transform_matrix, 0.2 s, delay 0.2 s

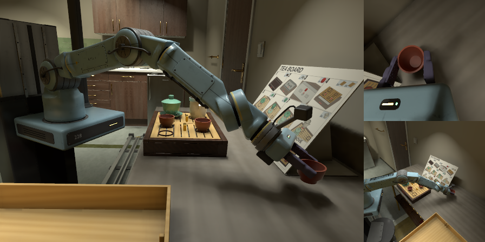R 915 -83 889, 86 -10 -50, -12 -99 0, 51. Base. Camera 855 -548 1098, -42 86 -28, 89 45 3
matrix: 0.501 -0.120 0.857 0.915 -0.060 -0.993 -0.104 -0.083 0.864 0.001 -0.504 0.889; gripper: 0.051
base: 0.000 0.000 0.000

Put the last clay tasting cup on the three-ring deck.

matrix: 0.503 -0.049 0.863 0.897 -0.021 -0.999 -0.044 -0.079 0.864 0.004 -0.504 0.895; gripper: 0.042
